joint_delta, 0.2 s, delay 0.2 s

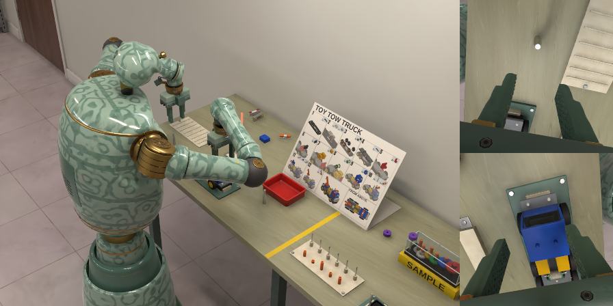R joints 78 20 -73 113 125 -136 39, 406 -44 136, 0 -1 -100, -98 -18 0, 62. L joints 98 70 -92 136 120 -106 21, 360 273 149, 0 0 -100, 98 19 0, 44. Torso joints 278. Base. Camera -390 -1591 1410, 38 72 -58, 88 -47 0

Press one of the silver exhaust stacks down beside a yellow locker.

R439600591462479470349470 B500500500
